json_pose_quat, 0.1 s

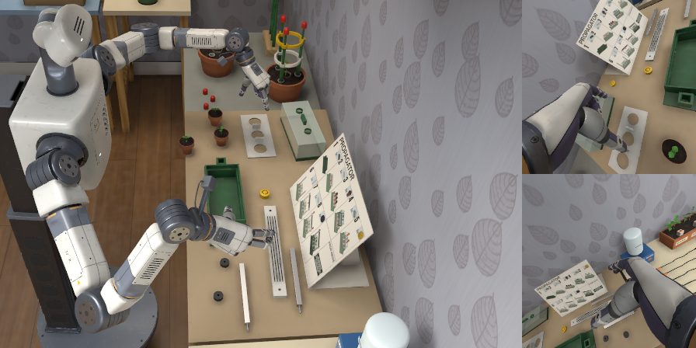R 544 -328 1243, 29 77 -57, 86 -47 -19, 96, tips 15 -12 123, 24 105 124, 6 106 125, -10 40 66, -21 39 60. L 549 430 1008, -3 3 -100, -81 59 4, 69, tips 15 10 124, 16 -104 124, 6 -43 74, -10 -40 66, -21 -39 59. Camera 522 -1214 2295, 3 71 -71, 100 2 7
{"right": {"position": [0.544, -0.328, 1.243], "rotation": [0.307, -0.783, -0.413, -0.349], "gripper": 0.096, "thumb": [0.015, -0.012, 0.123], "index": [0.024, 0.105, 0.124], "middle": [0.006, 0.106, 0.125], "ring": [-0.010, 0.040, 0.066], "little": [-0.021, 0.039, 0.060]}, "left": {"position": [0.549, 0.430, 1.008], "rotation": [0.006, 0.454, -0.891, -0.019], "gripper": 0.069, "thumb": [0.015, 0.010, 0.124], "index": [0.016, -0.104, 0.124], "middle": [0.006, -0.043, 0.074], "ring": [-0.010, -0.040, 0.066], "little": [-0.021, -0.039, 0.059]}}

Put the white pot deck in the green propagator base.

{"right": {"position": [0.543, -0.328, 1.244], "index": [0.024, 0.106, 0.124], "middle": [0.005, 0.106, 0.125], "little": [-0.021, 0.040, 0.060]}, "left": {"position": [0.556, 0.453, 0.955], "rotation": [-0.046, 0.337, -0.940, -0.019], "gripper": 0.068, "thumb": [0.015, 0.010, 0.123], "ring": [-0.009, -0.040, 0.066], "little": [-0.021, -0.039, 0.060]}}
